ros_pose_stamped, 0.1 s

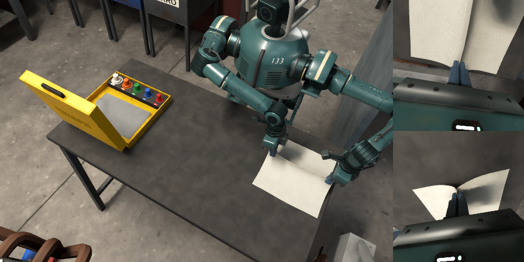R 360 190 56, 2 17 -99, -100 1 -1, 2. L 365 406 56, 0 -17 -99, -100 1 0, 2. Base. Camera 1061 268 1046, -52 -31 -80, -52 86 0
right_pose: {position: {x: 0.3601, y: 0.1897, z: 0.0561}, orientation: {x: -0.702, y: 0.707, z: 0.055, w: 0.065}}
right_gripper: {position: 0.0024}
left_pose: {position: {x: 0.3646, y: 0.4061, z: 0.0560}, orientation: {x: 0.701, y: -0.708, z: 0.060, w: 0.059}}
left_gripper: {position: 0.0023}
base: {forward: 0.0000, left: 0.0000, turn_left: 0.000}

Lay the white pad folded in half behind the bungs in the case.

right_pose: {position: {x: 0.3589, y: 0.1894, z: 0.0968}, orientation: {x: -0.703, y: 0.706, z: 0.045, w: 0.073}}
right_gripper: {position: 0.0000}
left_pose: {position: {x: 0.3646, y: 0.4058, z: 0.0966}, orientation: {x: 0.700, y: -0.709, z: 0.068, w: 0.053}}
left_gripper: {position: 0.0000}
base: {forward: 0.0000, left: -0.0002, turn_left: 0.000}
